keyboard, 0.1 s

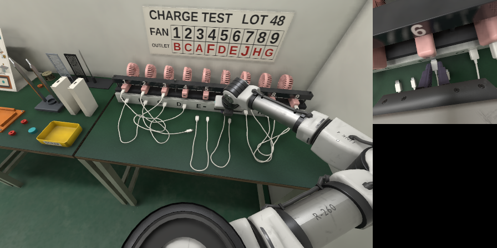R 175 520 534, 7 87 49, 99 0 -15, 15. Base. Camera 1339, 0 75 66, 100 0 0

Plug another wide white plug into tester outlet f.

> w4 x14
